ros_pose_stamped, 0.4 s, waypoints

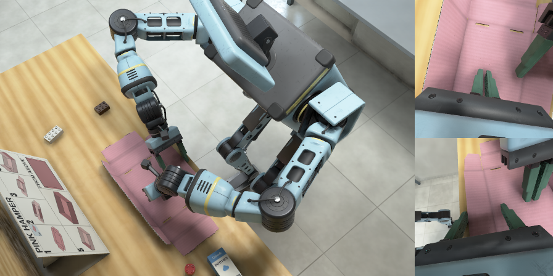R 461 -20 825, 5 69 -72, 100 1 7, 74. L 571 8 818, 10 -45 -89, -99 -1 -11, 6. Base. Camera 828 610 2146, -33 -41 -85, -78 62 0
right_pose: {position: {x: 0.4608, y: -0.0196, z: 0.8246}, orientation: {x: -0.643, y: -0.667, z: -0.288, w: 0.241}}
right_gripper: {position: 0.0737}
left_pose: {position: {x: 0.5705, y: 0.0078, z: 0.8181}, orientation: {x: 0.680, y: -0.694, z: 0.201, w: 0.126}}
left_gripper: {position: 0.0063}
base: {forward: 0.0000, left: 0.0000, turn_left: 0.000}

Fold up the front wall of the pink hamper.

right_pose: {position: {x: 0.4805, y: -0.0222, z: 0.8481}, orientation: {x: -0.626, y: -0.651, z: -0.329, w: 0.275}}
right_gripper: {position: 0.0720}
left_pose: {position: {x: 0.5687, y: 0.0077, z: 0.8001}, orientation: {x: 0.681, y: -0.695, z: 0.192, w: 0.126}}
left_gripper: {position: 0.0087}
base: {forward: 0.0001, left: 0.0001, turn_left: 0.000}
